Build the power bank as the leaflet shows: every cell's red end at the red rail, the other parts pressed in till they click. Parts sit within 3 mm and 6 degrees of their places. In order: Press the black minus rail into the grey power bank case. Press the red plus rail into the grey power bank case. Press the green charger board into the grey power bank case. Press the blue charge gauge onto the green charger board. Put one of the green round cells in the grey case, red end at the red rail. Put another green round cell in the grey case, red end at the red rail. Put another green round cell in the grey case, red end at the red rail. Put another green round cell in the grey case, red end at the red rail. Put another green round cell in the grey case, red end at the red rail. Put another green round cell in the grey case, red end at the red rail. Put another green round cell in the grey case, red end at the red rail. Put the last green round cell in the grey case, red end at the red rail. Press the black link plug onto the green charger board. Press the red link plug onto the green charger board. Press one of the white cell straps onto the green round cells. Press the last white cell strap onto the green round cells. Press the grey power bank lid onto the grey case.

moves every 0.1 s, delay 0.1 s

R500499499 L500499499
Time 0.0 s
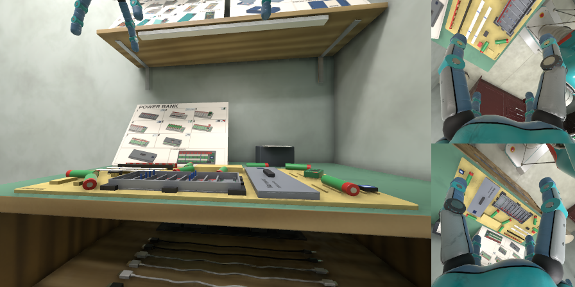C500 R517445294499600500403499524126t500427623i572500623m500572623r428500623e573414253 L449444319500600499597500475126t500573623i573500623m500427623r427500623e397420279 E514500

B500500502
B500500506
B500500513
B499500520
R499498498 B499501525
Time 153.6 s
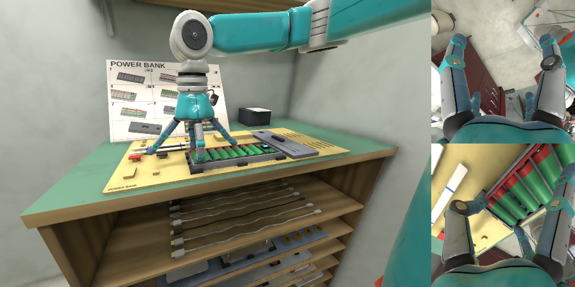C521 R490533334500600501531501405061t500462624i593500611m500537623r405500609e559468352 L397436240501600500574500567126t500573623i573500623m500427623r427500623e399416177 E459521

hold
hold
hold
hold
hold
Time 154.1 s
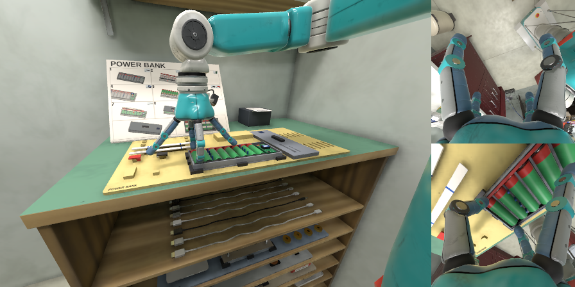C521 R490533334500600501531501405061t500462624i593500611m500537623r405500609e559468352 L397436240501600500574500567126t500573623i573500623m500427623r427500623e399416177 E459521

hold
hold
hold
hold
hold
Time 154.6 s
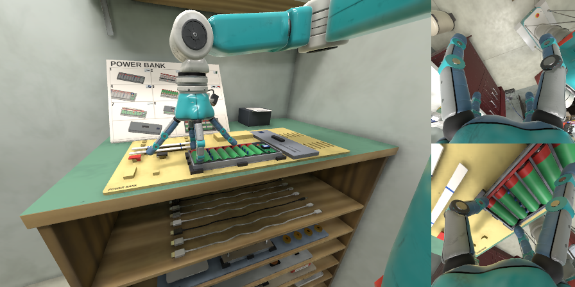C521 R490533334500600501531501405061t500462624i593500611m500537623r405500609e559468352 L397436240501600500574500567126t500573623i573500623m500427623r427500623e399416177 E459521

hold
hold
hold
hold
hold
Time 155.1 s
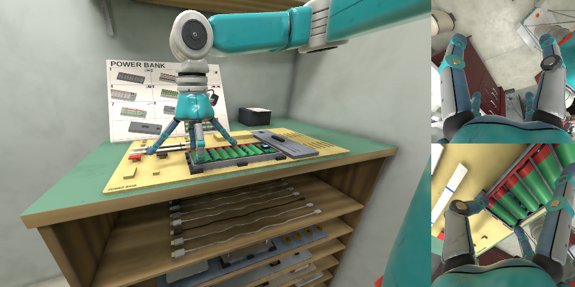C521 R490533334500600501531501405061t500462624i593500611m500537623r405500609e559468352 L397436240501600500574500567126t500573623i573500623m500427623r427500623e399416177 E459521

hold
hold
hold
hold
hold
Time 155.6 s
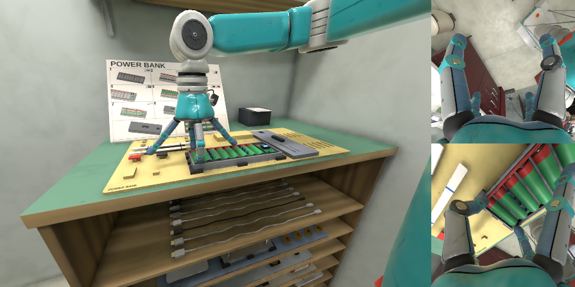C521 R490533334500600501531501405061t500462624i593500611m500537623r405500609e559468352 L397436240501600500574500567126t500573623i573500623m500427623r427500623e399416177 E459521

hold
hold
hold
hold
hold
